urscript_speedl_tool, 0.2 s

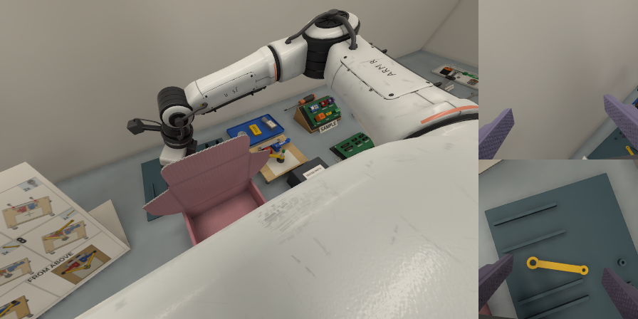R -192 443 268, -26 96 2, 5 0 100, 126. L -425 -4 68, 11 28 95, 98 13 -15, 128. Base. Head -30 54. Camera 510, 0 81 58, 100 0 0

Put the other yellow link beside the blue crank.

speedl(in_tool([-0.009, 0.003, 0.090, 0.00, 0.00, 0.00]), a=5) # right
rq_move(4) # right
speedl(in_tool([0.000, 0.000, 0.000, 0.00, 0.00, 0.00]), a=5) # left
rq_move(0) # left
set_base([0.000, 0.000, 0.00])
set_head([0.00, 0.00])
